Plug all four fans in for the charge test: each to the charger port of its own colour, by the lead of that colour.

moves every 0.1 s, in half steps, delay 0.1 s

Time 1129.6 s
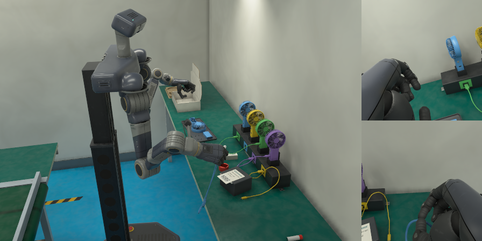C526 R532689553534579550593478472000t518538607i520551608m506544567r490542559l479541554e454711572 L504690731545588486416536460017t517475606i517430608m506456574r490459566l479461560e432712686

R494460500502516493500t500504498
R494472502501512496500t500503499
R496484501501506498500
Rt500503498
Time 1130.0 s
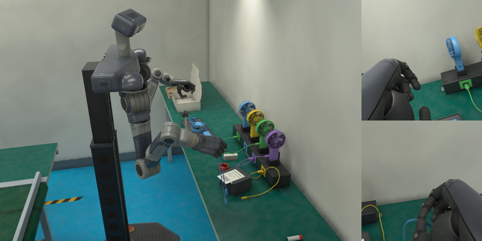C526 R531681553543577547588474461000t518539607i520551608m506544567r490542559l479541554e454711572 L504690731545588486416536460017t517475606i517430608m506456574r490459566l479461560e432712686

hold
hold
hold
hold
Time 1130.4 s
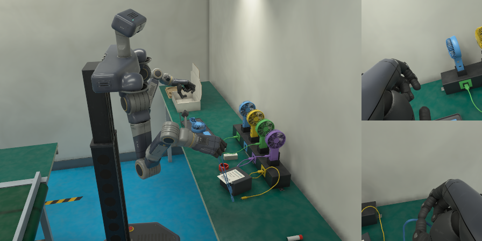C526 R531681553543577547588474461000t518538607i520551608m506544567r490542559l479541554e454711571 L504690731545588486416536460017t517475606i517430608m506456574r490459566l479461560e432712686

hold
hold
hold
hold
